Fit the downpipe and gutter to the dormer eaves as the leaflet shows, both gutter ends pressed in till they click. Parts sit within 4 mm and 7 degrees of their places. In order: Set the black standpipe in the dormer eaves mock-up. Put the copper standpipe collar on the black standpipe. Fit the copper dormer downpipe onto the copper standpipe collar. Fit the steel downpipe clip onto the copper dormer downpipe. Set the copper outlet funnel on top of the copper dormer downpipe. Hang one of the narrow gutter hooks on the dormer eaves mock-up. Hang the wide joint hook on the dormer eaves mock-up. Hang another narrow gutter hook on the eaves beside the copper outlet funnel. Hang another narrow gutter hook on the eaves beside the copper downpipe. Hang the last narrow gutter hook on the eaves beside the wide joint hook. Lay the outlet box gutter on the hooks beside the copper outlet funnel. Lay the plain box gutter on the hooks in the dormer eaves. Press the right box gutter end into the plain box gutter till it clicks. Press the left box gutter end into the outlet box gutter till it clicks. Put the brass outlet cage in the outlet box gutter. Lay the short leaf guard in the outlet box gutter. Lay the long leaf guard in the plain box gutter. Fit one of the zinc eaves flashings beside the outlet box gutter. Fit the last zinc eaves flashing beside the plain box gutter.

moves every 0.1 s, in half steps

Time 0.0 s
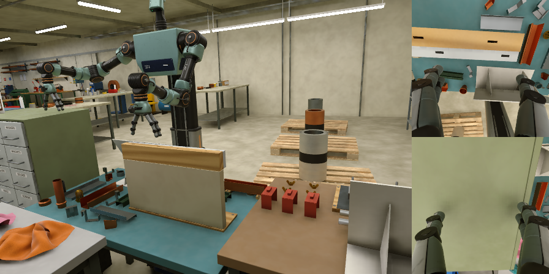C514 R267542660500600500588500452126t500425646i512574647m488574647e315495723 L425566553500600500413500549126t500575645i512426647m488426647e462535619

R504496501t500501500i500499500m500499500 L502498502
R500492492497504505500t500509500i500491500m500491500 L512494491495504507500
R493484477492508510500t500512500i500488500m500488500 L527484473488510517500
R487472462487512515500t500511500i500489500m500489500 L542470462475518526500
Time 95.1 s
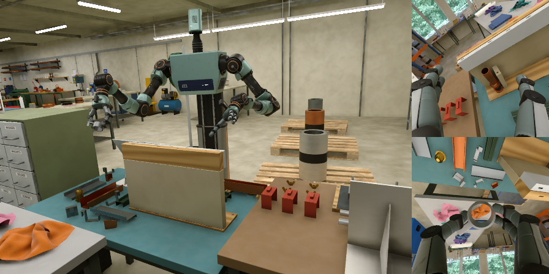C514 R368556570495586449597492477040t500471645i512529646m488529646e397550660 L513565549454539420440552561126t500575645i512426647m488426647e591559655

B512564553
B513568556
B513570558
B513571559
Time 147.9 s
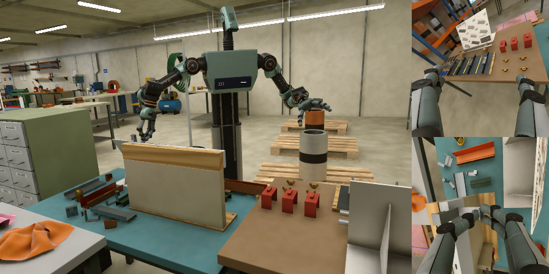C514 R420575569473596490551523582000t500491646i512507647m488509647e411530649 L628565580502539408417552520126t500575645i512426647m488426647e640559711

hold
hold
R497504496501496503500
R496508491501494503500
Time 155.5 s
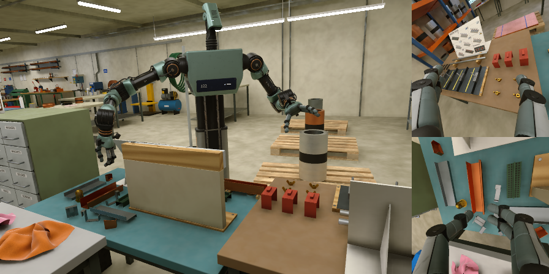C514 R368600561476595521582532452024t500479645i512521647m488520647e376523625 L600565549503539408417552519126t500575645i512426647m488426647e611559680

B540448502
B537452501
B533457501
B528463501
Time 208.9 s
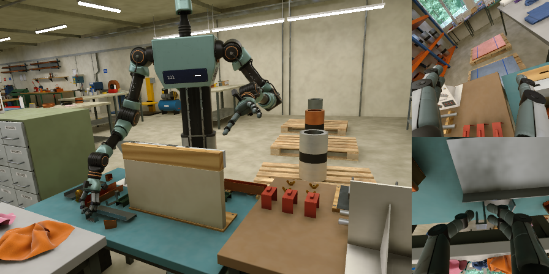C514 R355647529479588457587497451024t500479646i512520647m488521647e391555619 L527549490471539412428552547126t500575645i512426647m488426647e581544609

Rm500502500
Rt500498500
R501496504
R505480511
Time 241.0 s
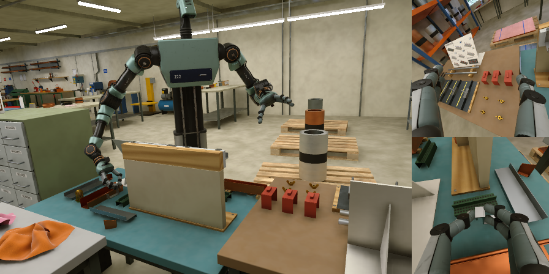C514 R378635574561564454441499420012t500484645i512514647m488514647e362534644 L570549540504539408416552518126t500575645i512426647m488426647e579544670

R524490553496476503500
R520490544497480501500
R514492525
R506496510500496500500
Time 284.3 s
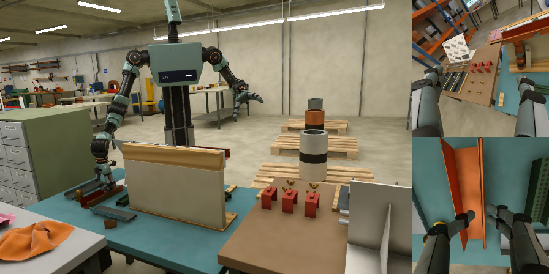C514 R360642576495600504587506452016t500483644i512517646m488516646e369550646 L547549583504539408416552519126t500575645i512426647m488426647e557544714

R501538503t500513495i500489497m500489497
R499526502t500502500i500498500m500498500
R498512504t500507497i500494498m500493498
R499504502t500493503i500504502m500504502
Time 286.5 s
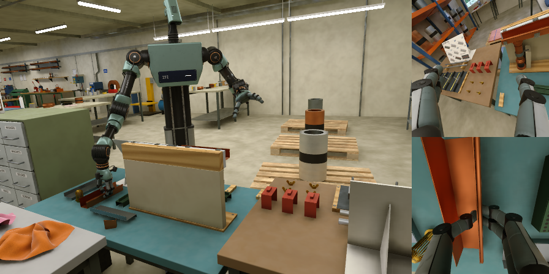C514 R360649576495600503587506452000t500490643i512504644m488503645e372550642 L547549583504539408416552519126t500575645i512426647m488426647e557544714

hold
R499494502
R500476500
R500456500
R499454502
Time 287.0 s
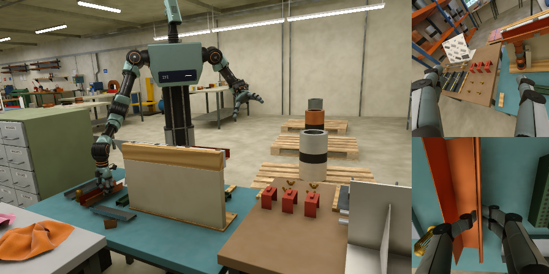C514 R361645576495600503587506452000t500490643i512504644m488503645e370550645 L547550583504539408416552519126t500575645i512426647m488426647e557544714

R498462504
R501478503
R500490500
hold
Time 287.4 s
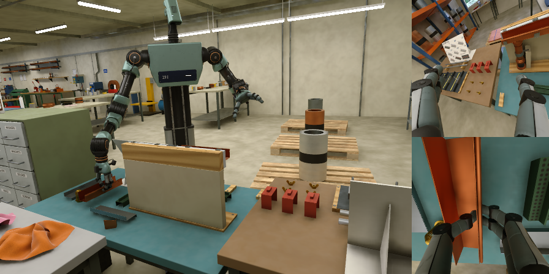C514 R360640576495600503587506452000t500490643i512504644m488503645e368550647 L547549583504539408416552519126t500575645i512426647m488426647e557544714

hold
R498482483496496503500
R494466463491492504500
R494448443483486507500
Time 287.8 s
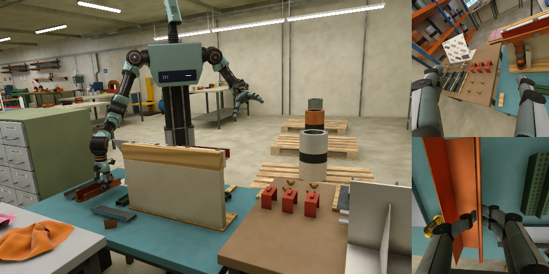C514 R360637572493600500589506454000t500490643i512504644m488503645e368550646 L547549583504539408416552519126t500575645i512426647m488426647e557544714

R491438430479482509500
R490430420477480510500
R491430418477480510500
R492428417476478512500
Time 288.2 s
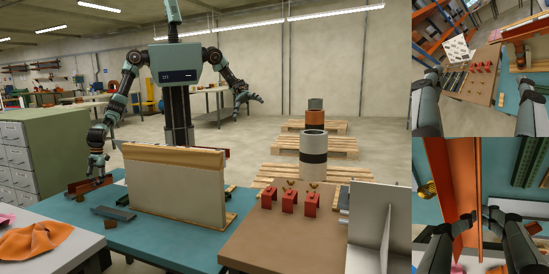C514 R358624556488598484594506465000t500490643i512504644m488503645e367548643 L547549583504539408416552519126t500575645i512426647m488426647e557544714

R492428417475478514500
R491434426477480513500
R493442435480480512500
R495458453484486510500
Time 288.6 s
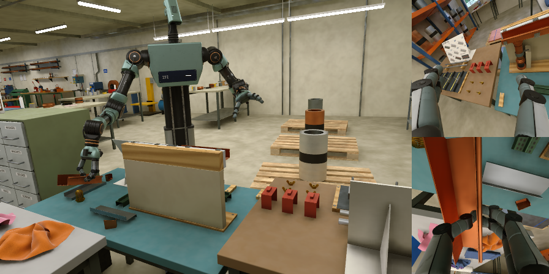C514 R356611539483593466597510479000t500490643i512504644m488503645e367546638 L547550583504539408416552519126t500575645i512426647m488426647e557544714

R497470467487490507500
R498484486
R499492497
R501496503497500501500
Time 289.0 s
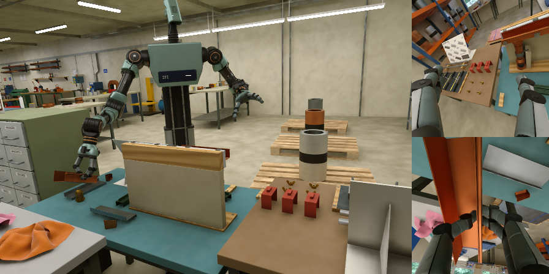C514 R356607534482590460598512482000t500490643i512504644m488503645e367545637 L547549583504539408416552519126t500575645i512426647m488426647e557544714

hold
hold
B499501500
B494505500
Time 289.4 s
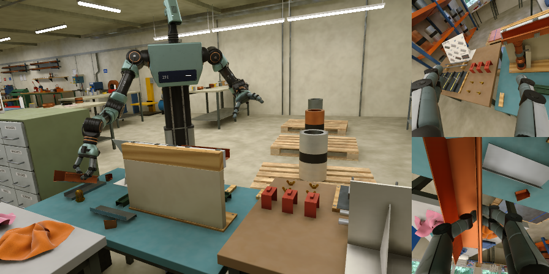C514 R356607534482590460598512482000t500490643i512504644m488503645e367546638 L547549583504539408416552519126t500575645i512426647m488426647e557544714

B484515499
B472525499
B462534499
B456538499
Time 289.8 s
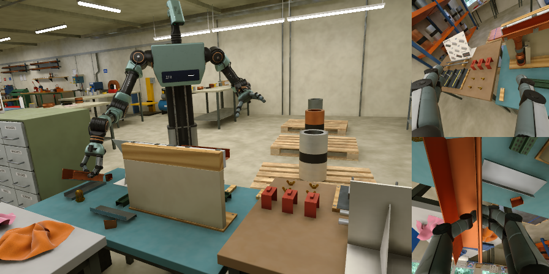C514 R362608545482590460598511482000t500490643i512504644m488503645e373546650 L553550593504539408417552519126t500575645i512426647m488426647e565543726

B457539498
B460536498
B468529499
B478519500
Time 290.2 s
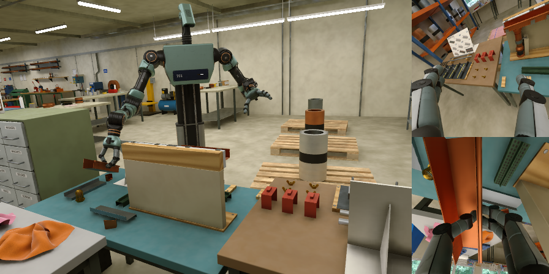C514 R374606567481589459598512482000t500490643i512504644m488503645e385546669 L566549615503539408416551519126t500575645i512426647m488426647e575544744

B490509500
hold
hold
hold
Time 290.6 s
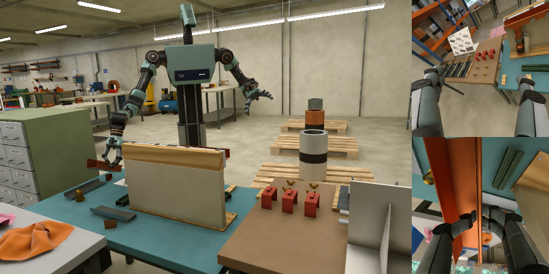C514 R375608569482590460598512482000t500490643i512504644m488503645e387545672 L567549616503539408416551519126t500575645i512426647m488426647e577544747

hold
R503492508500500500500
hold
hold
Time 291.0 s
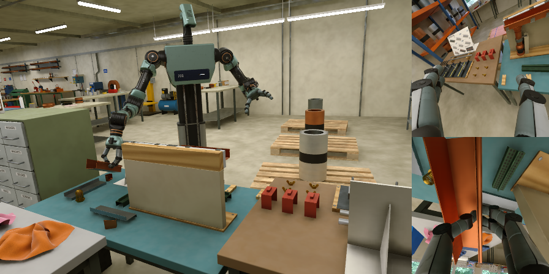C514 R375607569482590460598512482000t500490643i512504644m488503645e387545672 L567549617503539408416552519126t500575645i512426647m488426647e577544747

hold
R500498500
hold
R504488502
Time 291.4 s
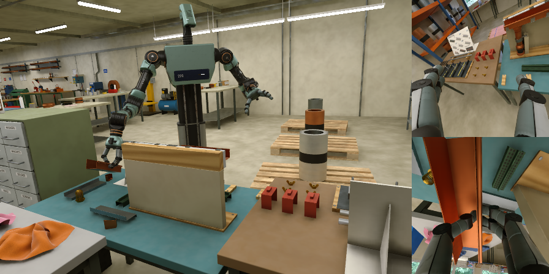C514 R375608569482590460598512482000t500490643i512504644m488503645e387545672 L567550616503539408416552519126t500575645i512426647m488426647e577544747

R512470495502496501500
R521446486504494502500
R528426481506492501500
R534408477508488502500
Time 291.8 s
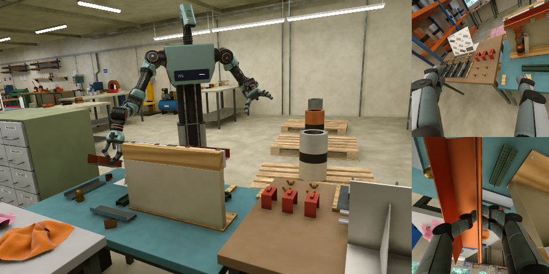C514 R378600567483590461598512485000t500490643i512504644m488503645e388544668 L567549617503539408417552519126t500575645i512426647m488426647e577544747

R540396480510486503500
R544390484510484503500
R547386488509482505500
R553392489511478505500
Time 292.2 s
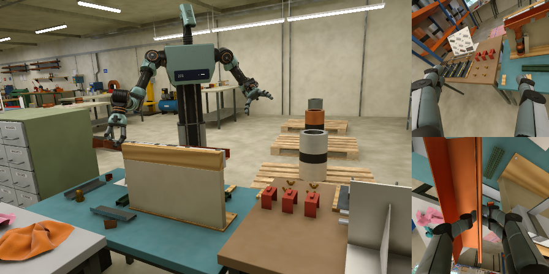C514 R386580563485593465599515496000t500490643i512504644m488503645e391540660 L567550616503539408416552519126t500575645i512426647m488426647e577544747

R565402491514472507500
R581420492515462510500
R598450498513452514500
R612472506513442514500
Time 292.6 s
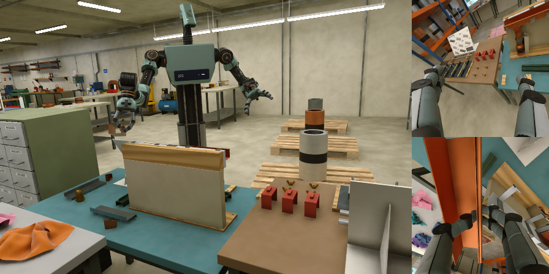C514 R403561560487595471595521525000t500490643i512504644m488503645e403536651 L567550616503539408416552519126t500575645i512426647m488426647e577544747

R616488515516436513500
R613498513517436511500
R605516502519438507500
R594528492519444507500
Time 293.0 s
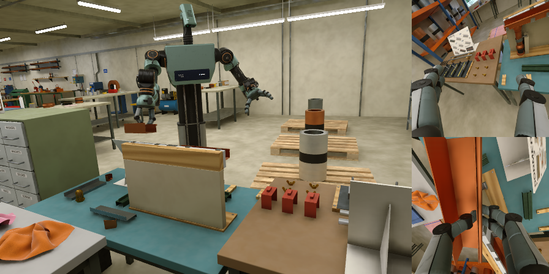C514 R427561562491597478572522566000t500490643i512504644m488503645e420534648 L567549617503539408416552519126t500575645i512426647m488426647e577544747

R581534487517454506500
R564538485513464505500
R544542484510472503500i500486493
R525540486505482503500
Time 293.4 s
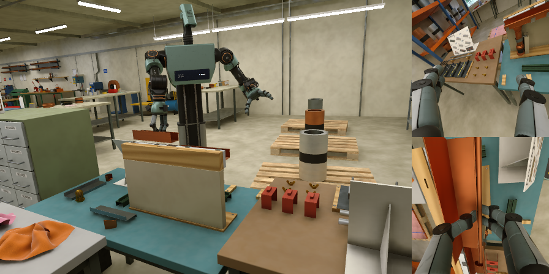C514 R441570559492599486549516586000t500490643i512504644m488503645e430528644 L567550616503539408416551519126t500575645i512426647m488426647e577544747

R505530489
R496518494
hold
hold
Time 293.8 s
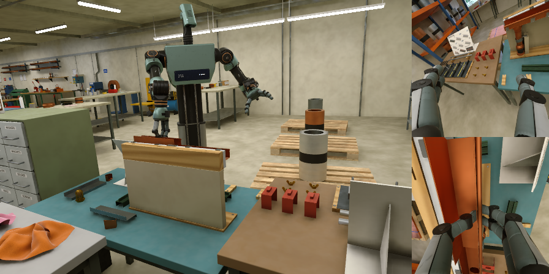C514 R442575557492599487546515587000t500490643i512504644m488503645e431526642 L567550616503539408416551519126t500575645i512426647m488426647e577544747

R499496502498500499500
hold
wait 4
R490496497499498502500
R485496490499496502500
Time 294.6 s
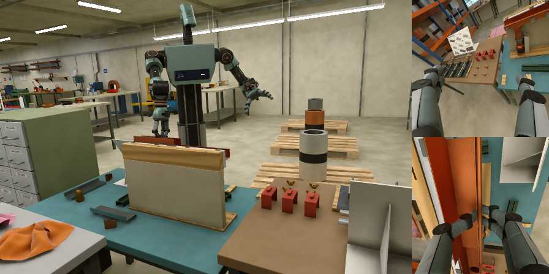C514 R442575557492599487546515587000t500490643i512504644m488503645e430525642 L567550616503539408416551519126t500575645i512426647m488426647e577544747

R488498492
R494502499
R496506503
R496510503
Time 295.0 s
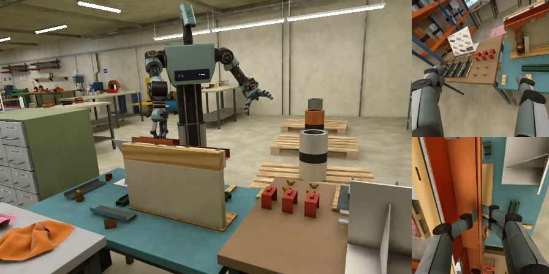C514 R440576555492599486544516588000t500490643i512504645m488503645e430524641 L567550616503539408416551519126t500575645i512426647m488426647e577544747

R499512502
R499512502
hold
hold
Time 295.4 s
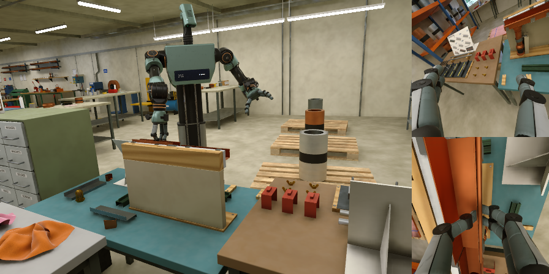C514 R440579555492599486544516588000t500490643i512504645m488503645e430524641 L567550616503539408416551519126t500575645i512426647m488426647e577544747

hold
R498506504
R497514505
R497516505
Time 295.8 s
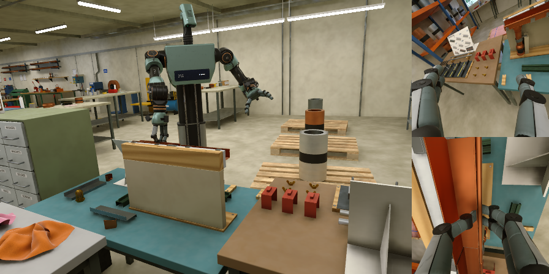C514 R440581555492599486544516588000t500490643i512504645m488503645e430525642 L567550616503539408416551519126t500575645i512426647m488426647e577544747

R498510504
hold
R498498504
hold
hold
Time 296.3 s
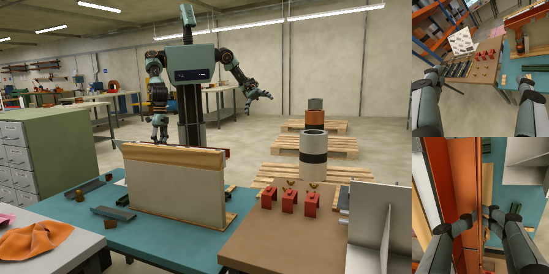C514 R440582555492599486544516588000t500490643i512504644m488503645e429525642 L567550616503539408416551519126t500575645i512426647m488426647e577544747

Rt500510495i500493497m500492496
Rt500499500i500499500m500499500
R499500502t500498500i500501500m500501500
Rt500498500i500503500m500503500
Rt500497500i500504500m500504500
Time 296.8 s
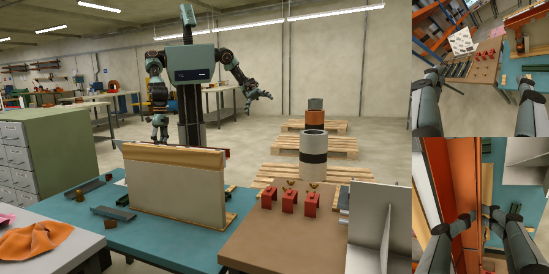C514 R440582555491599486544516588001t500487644i512506645m488505645e430525642 L567550617503539408416551519126t500575645i512426647m488426647e577544747

R499498502501500498500t500495500i500509500m500511500
Rt500493501i500509501m500510501
Rt500496501i500508501m500509501
Rt500500501
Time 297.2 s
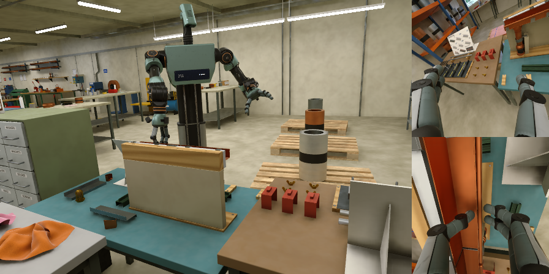C514 R440582555492599487545515588015t500481644i512514645m488514646e429525641 L567550616503539408416551519126t500575645i512426647m488426647e577544747

Rt500501501i500503501
R498486504
R499464506
R499452506
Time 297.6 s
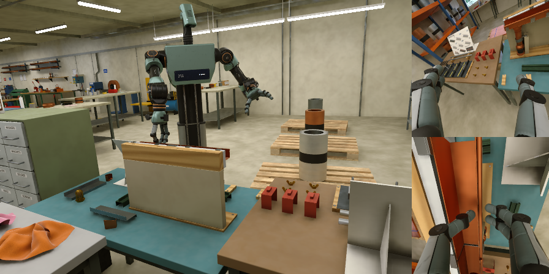C514 R440578556492599487545515588016t500482645i512516646m488516646e429525642 L567550616503539408416551519126t500575645i512426647m488426647e577544747

R499458506
R500472504
hold
hold
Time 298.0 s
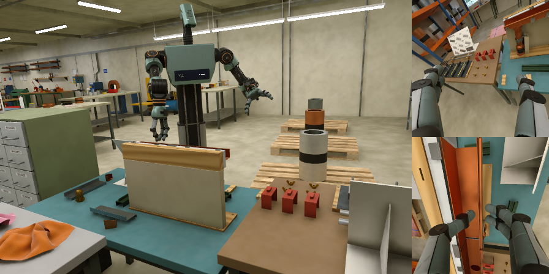C514 R441573556492599487545515588016t500482645i512516646m488516646e430525642 L567550617503539408416551519126t500575645i512426647m488426647e577544747

R497498501
hold
hold
R498498504
hold
hold
R498498504
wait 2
